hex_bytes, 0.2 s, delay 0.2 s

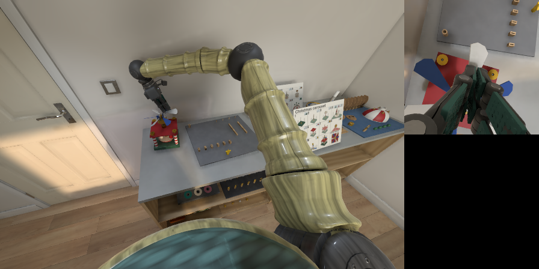R -216 420 688, 35 93 6, 18 0 -98, 2. Base. Head -21 42. Camera 1488, 0 68 74, 100 0 0

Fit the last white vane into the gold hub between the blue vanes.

7D27D482780984A813FFF800800800800800
